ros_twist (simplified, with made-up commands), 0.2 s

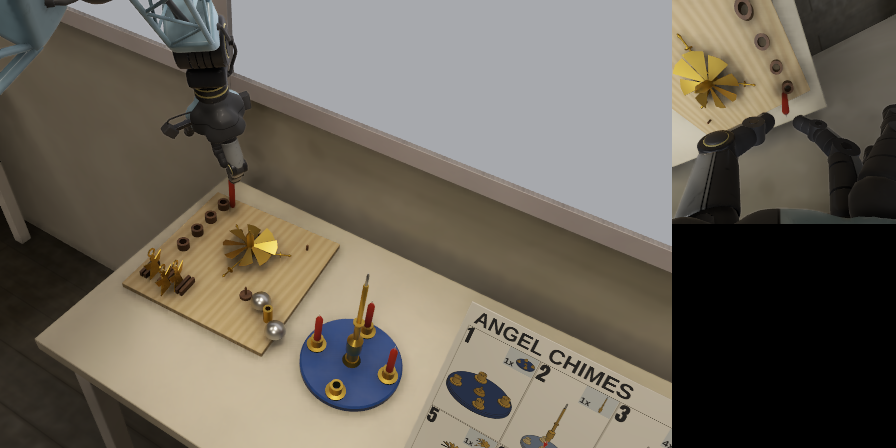R 895 -170 129, 12 -9 -99, 79 61 4, 24, tips 0 -25 176, 30 124 157, 0 22 178, -30 125 157. Camera 24 -406 852, 72 1 -70, 10 -99 9

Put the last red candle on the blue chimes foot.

twist: {linear: {x: 0.022, y: 0.006, z: -0.023}, angular: {x: 0.02, y: 0.01, z: 0.12}}
gripper: {position: 0.024}
thumb: {thumb_x: 0.000, thumb_y: 0.000, thumb_z: 0.000}
index: {index_x: 0.000, index_y: 0.000, index_z: 0.000}
middle: {middle_x: 0.000, middle_y: 0.000, middle_z: 0.000}
ring: {ring_x: 0.000, ring_y: 0.000, ring_z: 0.000}
